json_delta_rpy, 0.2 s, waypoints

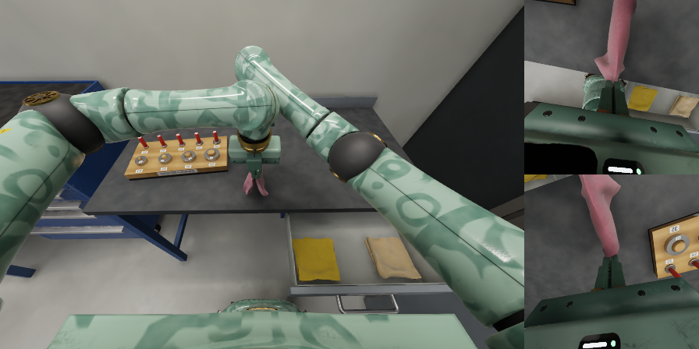R 575 21 972, 0 0 -100, -1 100 0, 2. L 446 16 971, 8 0 -100, -1 -100 -1, 2. Base. Head 0 52. Camera 151 0 1343, 62 0 -79, 0 -100 0

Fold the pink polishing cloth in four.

{"right": {"position": {"x": 0.1, "y": 0.0, "z": 0.0}, "grip": 0.00}, "left": {"position": {"x": -0.1, "y": 0.0, "z": 0.0}, "rotation": {"roll": -0.1, "pitch": 0.0, "yaw": 0.1}, "grip": 0.01}, "base": {"forward": 0.0, "left": 0.2, "turn_left": 0.0}}
